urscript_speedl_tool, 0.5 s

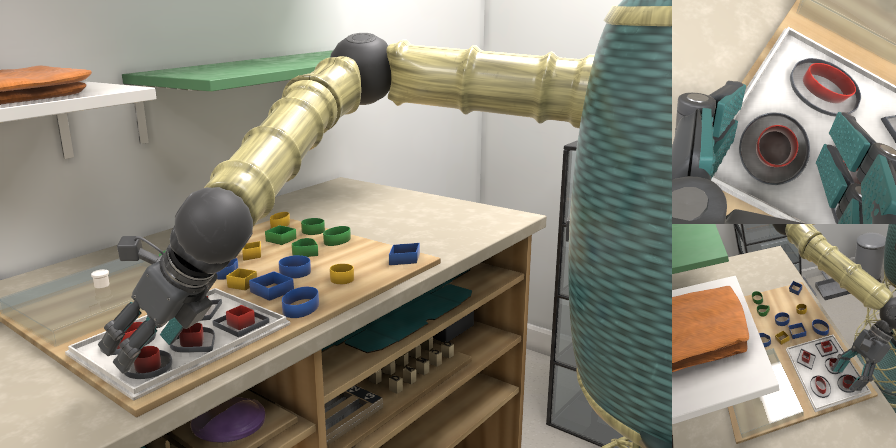R -276 409 799, -55 77 33, 50 -1 86, 72. Camera 469, -1 31 95, 100 4 0

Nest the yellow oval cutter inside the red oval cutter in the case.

speedl(in_tool([0.030, 0.004, -0.031, 0.00, 0.00, 0.00]), a=5)
rq_move(92)
